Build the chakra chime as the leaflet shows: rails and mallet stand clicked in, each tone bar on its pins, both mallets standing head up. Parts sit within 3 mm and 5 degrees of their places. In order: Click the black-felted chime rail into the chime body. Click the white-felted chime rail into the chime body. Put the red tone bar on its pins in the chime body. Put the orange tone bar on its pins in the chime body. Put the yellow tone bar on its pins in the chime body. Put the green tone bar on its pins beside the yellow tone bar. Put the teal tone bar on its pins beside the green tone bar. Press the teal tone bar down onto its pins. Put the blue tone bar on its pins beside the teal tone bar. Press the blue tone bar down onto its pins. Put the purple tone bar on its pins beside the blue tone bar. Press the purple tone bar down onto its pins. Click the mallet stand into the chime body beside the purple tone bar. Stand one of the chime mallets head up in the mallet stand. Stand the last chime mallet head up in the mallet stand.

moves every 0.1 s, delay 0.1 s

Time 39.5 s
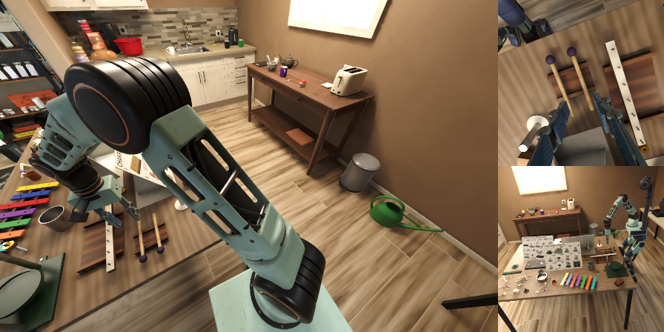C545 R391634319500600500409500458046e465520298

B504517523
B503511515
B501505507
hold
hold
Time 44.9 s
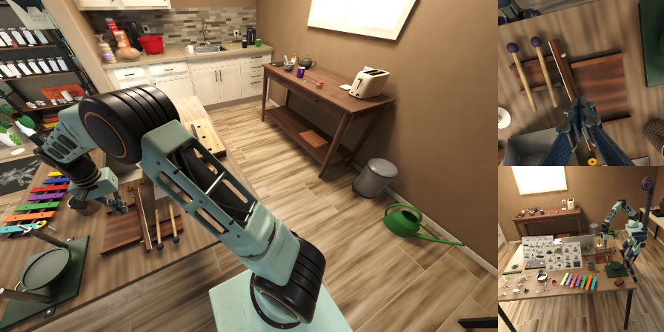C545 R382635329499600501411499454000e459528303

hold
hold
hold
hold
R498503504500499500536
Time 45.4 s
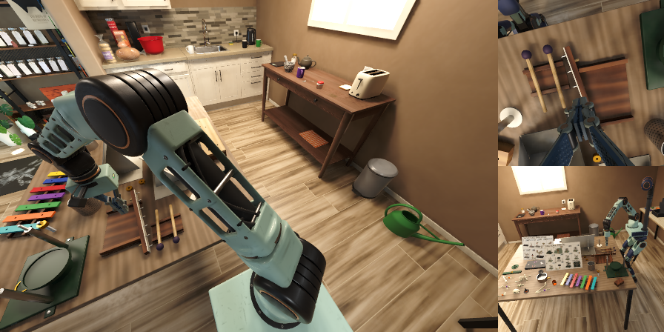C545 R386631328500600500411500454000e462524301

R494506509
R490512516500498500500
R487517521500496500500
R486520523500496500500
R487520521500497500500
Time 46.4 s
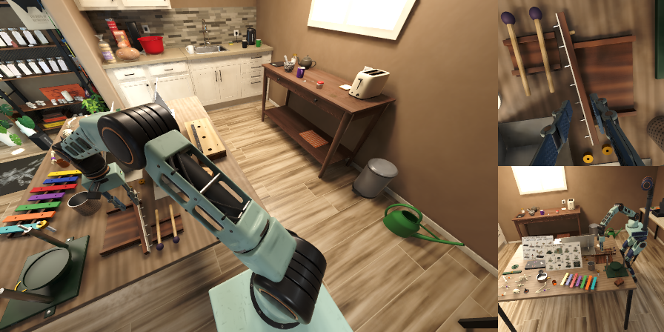C545 R377643341500600500415500447036e452540310

hold
R500504499
R500509499
R499517500501500500500
R499521500
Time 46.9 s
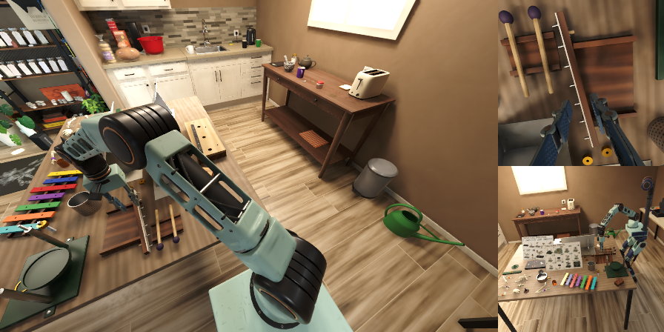C545 R377645341500600500415500447036e452540310

R499524499
R499525499
R499521500
R500516500
R500509500
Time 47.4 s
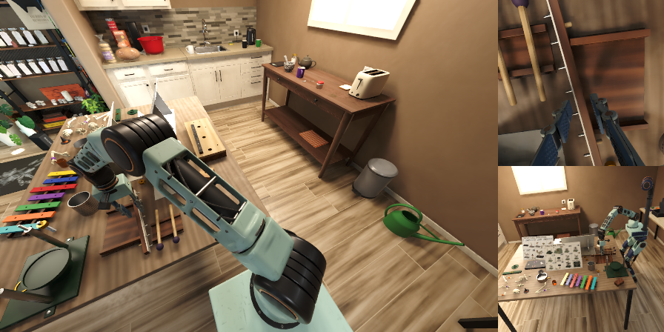C545 R377658341500600500415500447036e449547311

R500505500
hold
hold
hold
R500500500500500500464
hold
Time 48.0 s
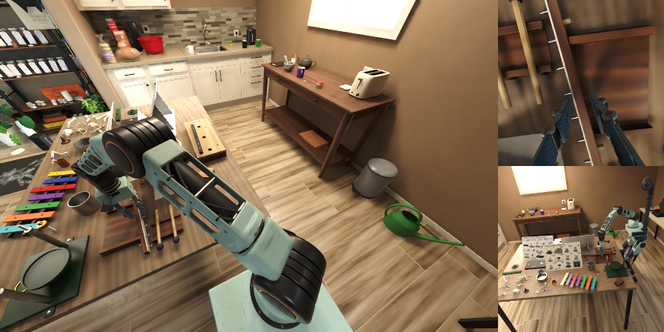C545 R377660341500600501415500447036e448547312

hold
hold
hold
hold
hold
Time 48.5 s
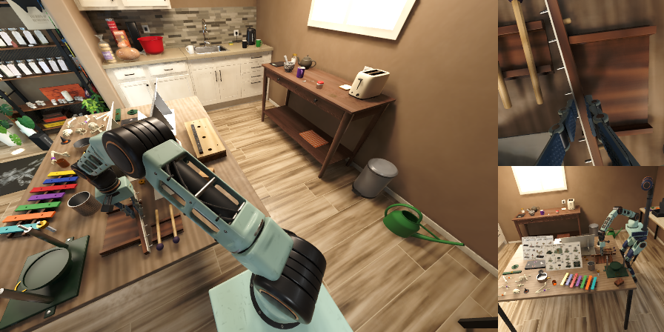C545 R377660341500600501415500447017e448547312

hold
R500495500
R501489500
R501478500
R500468499
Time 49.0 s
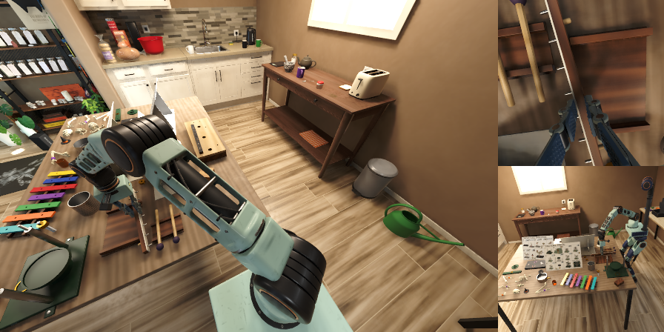C545 R377657341500600501415500447017e449546311

R499458497
R499452496
R499451495500498500500
R498454494499495501500
R498462493499489503500
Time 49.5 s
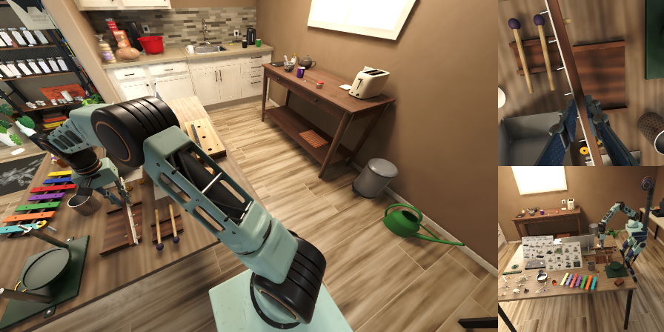C545 R376633339499600501416499445017e454536308

R499470494499484504500
R499476493499479506500
R498481494499476507500
R498484493499474508500
R497486492500474508500
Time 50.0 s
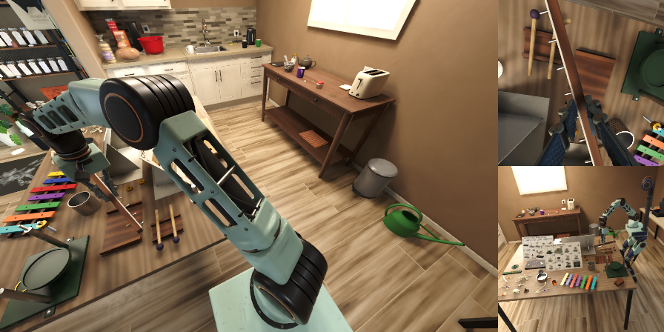C545 R375618335487599496447490416017e464526308

R497489491501475509500
R498494491501475509500
R498501492502475509500
R498507493503474509500
R498511494504475510500
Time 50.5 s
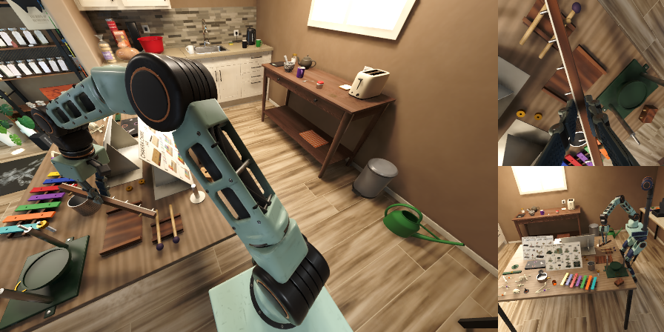C545 R374616330473596490495488401017e473522312

R499514496505475511500e515503518
R499516498506475511500e514505520
R499516499506476511500
R499517499506476511500
R500517500507477511500
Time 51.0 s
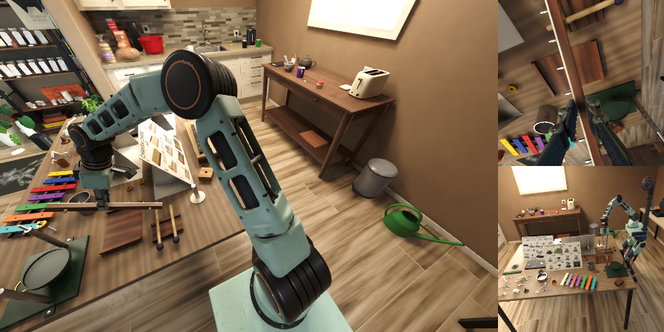C545 R373624329461591485538501407017e478524320

R500517500508477512500
R500516500509477512500
R500516500510478512500
R500517500510478513500
R500517500511478513500
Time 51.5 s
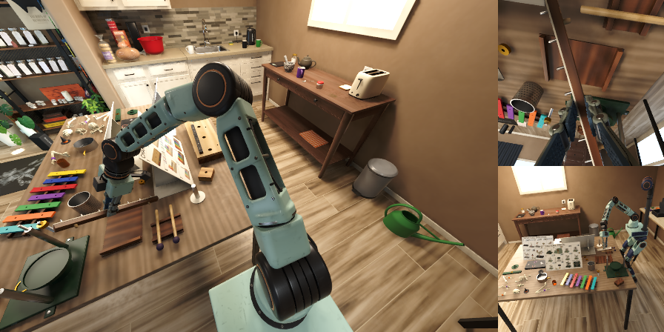C545 R373634328447582479572531438017e487534335

R500517501511479513500
R499517500512480513500
R500517500512481514500
R500516500513481514500
R500517500514481514500
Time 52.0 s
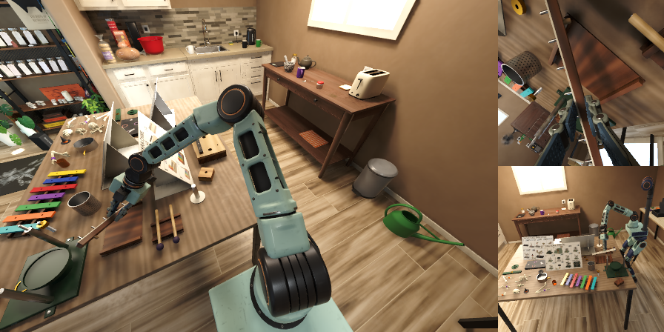C545 R373643328437573475577558474017e493546346

R500517500514482514500
R500516500514483515500
R500514500513485513500
R500512500511487511500
R500510500509491508500
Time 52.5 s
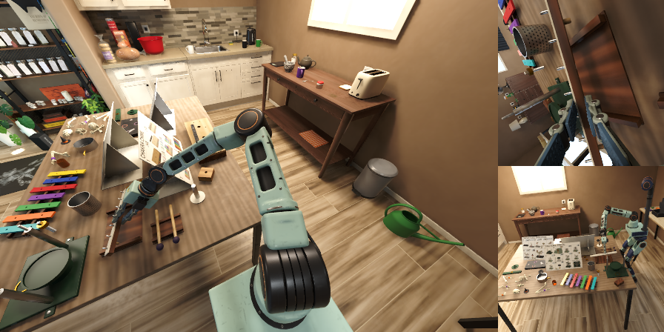C545 R372652328427562470559578519017e502570357

R500506500505495505500
R501503499503498502500
R501500501501499501500
hold
hold
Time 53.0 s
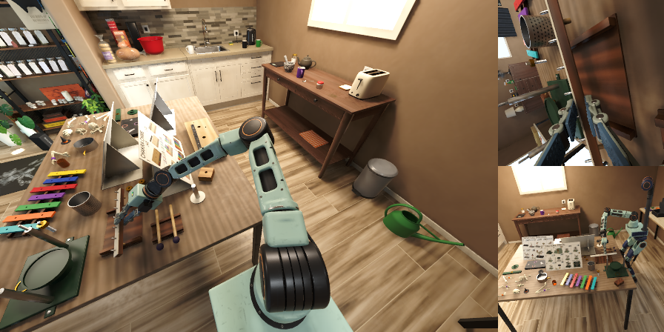C545 R372653328426560470554580526017e504574358

R500504498
R500507498
R501510498
R501512498
R501511498
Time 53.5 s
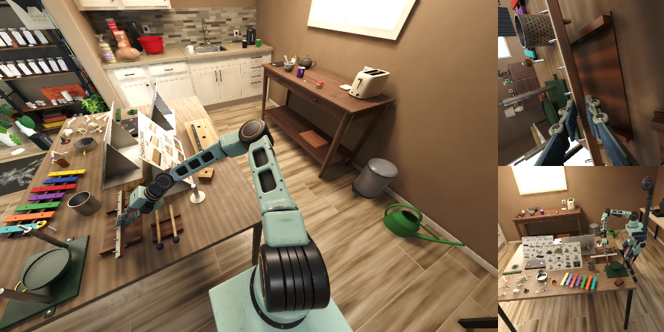C545 R373657328426560470554580526017e503576358

R500509499
R500507500
R500505500
hold
hold
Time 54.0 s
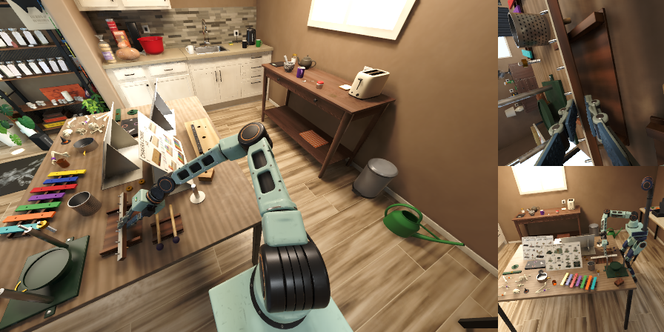C545 R372660327425559470553581526017e503579358

R501504500500500499533
hold
hold
hold
hold
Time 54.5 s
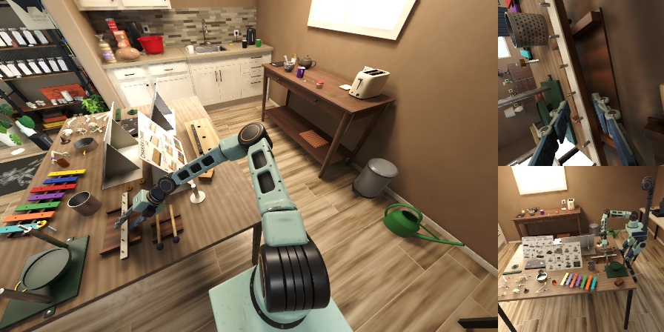C545 R373661327425559470554580526049e503579359

R500500500
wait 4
R503498502
R507495503
R512490505499501499500
R515487506498502498500
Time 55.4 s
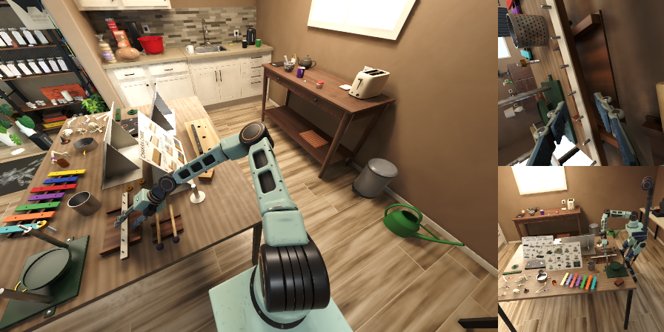C545 R374660328426560470554580526050e504578359

R516486506495504496500
R514486505492508493500
R509488504489512490500
R505490502487514487500
R503492502486516486500
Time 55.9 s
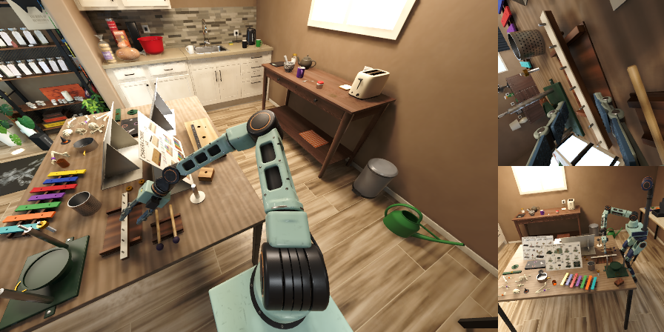C545 R382652331429565472566575505050e508563356

R502491502486517486500
R502491501486518486500
R501492501487518486500
R500492501487519487500
R499491501488520487500
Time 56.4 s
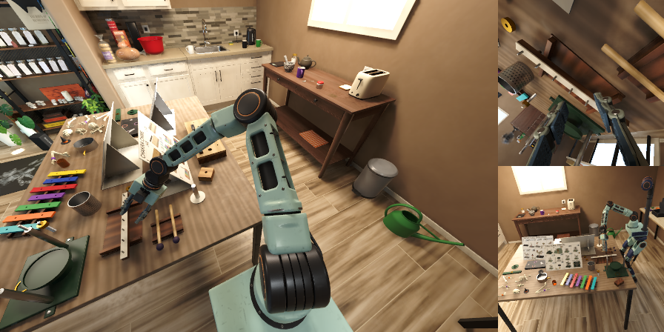C545 R383648332438575475578553467050e501549349

R499491501489520487500
R497492500489520487500
R496493501489521487500
R495493500490521488500
R495493500491521488500
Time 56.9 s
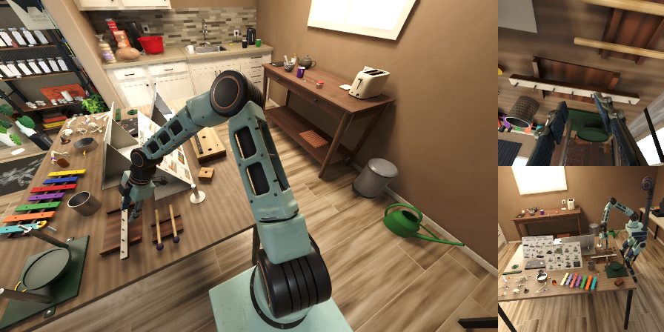C545 R382643332450584480564520425050e488534335

R494494500492522488500
R493495499493523488500
R493496499493523489500
R492496500493523489500
R492497500494523489500
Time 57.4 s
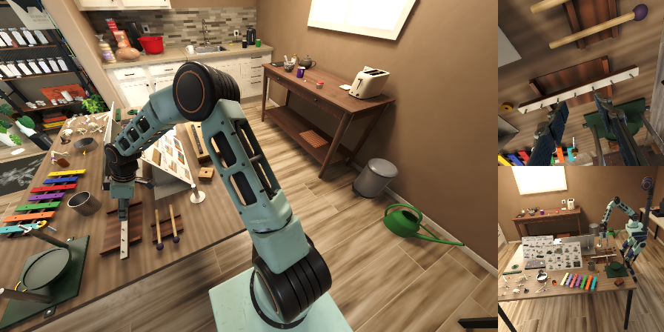C545 R379640332461591485532498405050e478529325

R491497499495524490500
R492498499496524490500
R492498499496525490500
R492499499496525491500
R492499499497525491500
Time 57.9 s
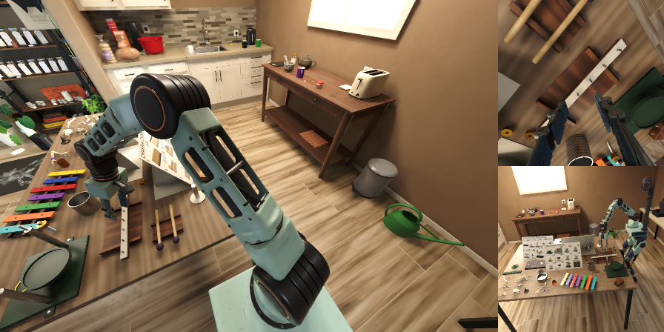C545 R374639332474596490485486402050e466530315

R492499499498525491500
R492500499499525491500
R492501499500525491500
R492504499500525492500
R493505499501525493500
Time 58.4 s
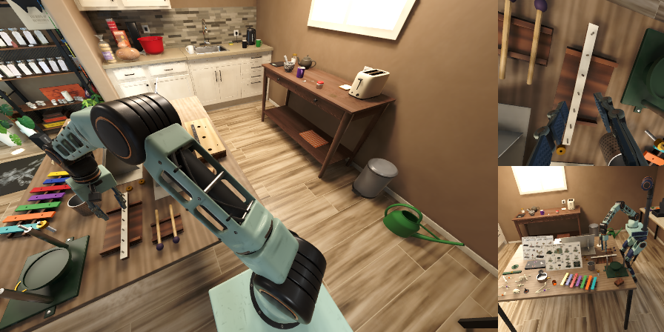C545 R370639331488599495439489422050e454535306

R495505500501523494500
R497505500501519494500
R499504501501514496500
R499503500501509498500
R500501500501504499500
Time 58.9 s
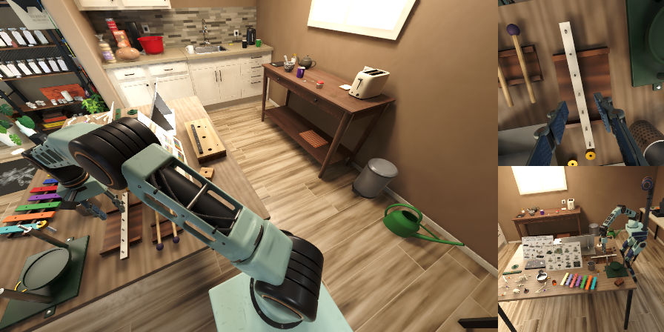C545 R368641331499600499413499451050e446543301

hold
hold
R500500500
R500501500500500500496
R500505500
R500510501
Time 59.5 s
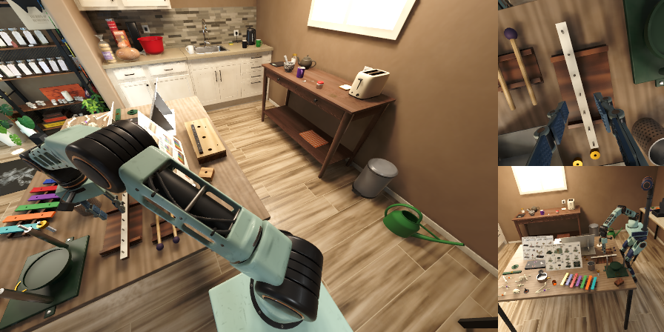C545 R367642331500600500411500454050e445543301

R501517502
R501523502
R501527502
R500527501
R500523500
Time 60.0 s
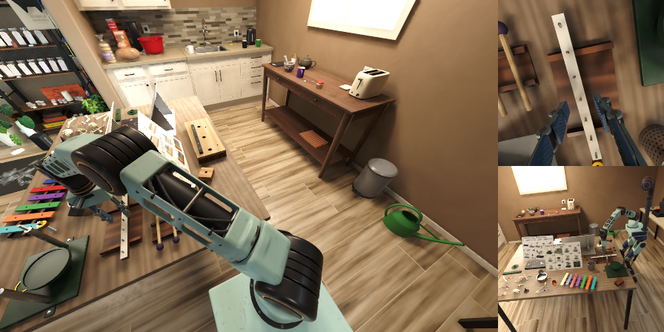C545 R368652332500600500411500454046e443547302

R500516500
R500510500500501501500
R500506500
R500502500500500500500
hold
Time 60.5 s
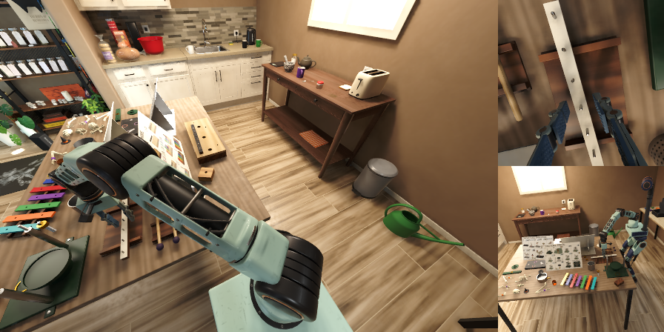C545 R368660332500600500411500455046e441551303

hold
hold
R500500500500500500460
R500500500500500500460
R500500500500500500460
R500500500500500500461
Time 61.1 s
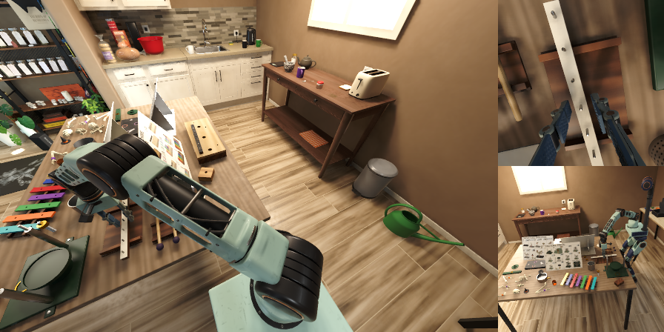C545 R368660332500600500411500455027e441551303

hold
hold
hold
hold
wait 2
R500496500
